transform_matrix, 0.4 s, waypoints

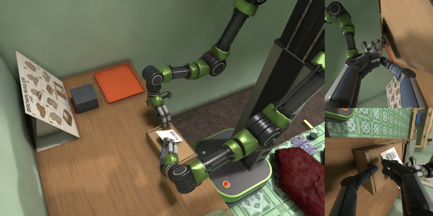R 536 -88 86, -6 74 -67, -5 66 75, 8, tips 0 -11 144, 12 14 147, -12 14 147. L 588 24 114, -40 -91 -13, 51 -10 -86, 0, tips 0 10 144, 12 -5 145, -12 -4 146. Base. Camera 915 514 1019, -34 -56 -76, -88 46 5
right matrix: -0.997 -0.051 -0.059 0.536 -0.078 0.663 0.744 -0.088 0.001 0.747 -0.665 0.086; gripper: 0.008; thumb: 0.000 -0.011 0.144; index: 0.012 0.014 0.147; middle: -0.012 0.014 0.147
left matrix: -0.764 0.509 -0.396 0.588 0.408 -0.095 -0.908 0.024 -0.500 -0.855 -0.135 0.114; gripper: 0.000; thumb: 0.000 0.010 0.144; index: 0.012 -0.005 0.145; middle: -0.012 -0.004 0.146
base: 0.000 0.000 0.000

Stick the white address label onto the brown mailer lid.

right matrix: -0.997 -0.049 -0.060 0.535 -0.077 0.664 0.744 -0.088 0.003 0.746 -0.666 0.081; gripper: 0.020; thumb: 0.000 -0.023 0.148; index: 0.012 0.015 0.147
left matrix: -0.764 0.509 -0.396 0.588 0.408 -0.095 -0.908 0.024 -0.500 -0.855 -0.135 0.113; thumb: 0.000 0.006 0.143; index: 0.012 -0.003 0.145; middle: -0.012 -0.002 0.144
